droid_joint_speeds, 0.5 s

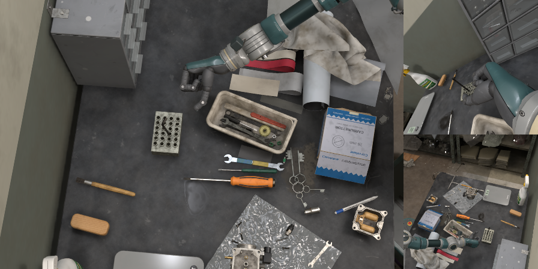R joints -32 81 6 77 -115 -9 -78, 528 -608 118, 83 43 -35, 43 -90 -8, 6, tips 15 21 124, 21 42 64, 5 40 64, -10 38 58, -21 38 54. Torso joints 651. Camera 851 -116 1602, -19 -26 -95, -77 64 -2

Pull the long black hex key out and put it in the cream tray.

[0.83, -0.18, -0.60, -0.15, -0.17, 0.14, -0.04, 0.94, 0.000, 0.000, 0.000, 0.000, 0.000, 0.000, 0.000, 0.000, 0.000, 0.000, 0.000, 0.000, 0.000, 0.000, 0.000, 0.000]
